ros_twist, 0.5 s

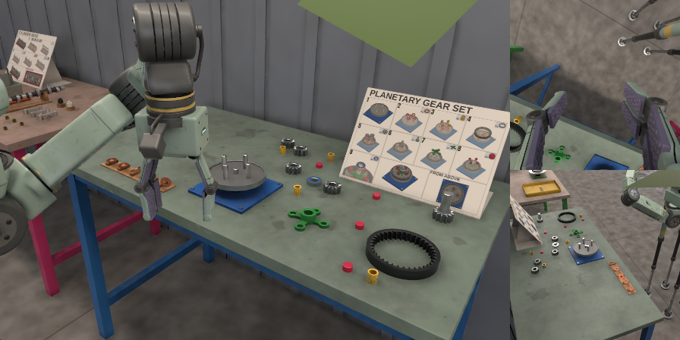R 304 -373 276, 0 -1 -100, -30 95 -1, 73. Base. Camera -124 -720 600, 80 42 -44, 47 -88 1

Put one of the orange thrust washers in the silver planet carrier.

twist: {linear: {x: 0.126, y: 0.132, z: -0.039}, angular: {x: 0.02, y: 0.01, z: 0.72}}
gripper: {position: 0.042}
cmd_vel: {linear: {x: 0.000, y: 0.000}, angular: {z: 0.000}}
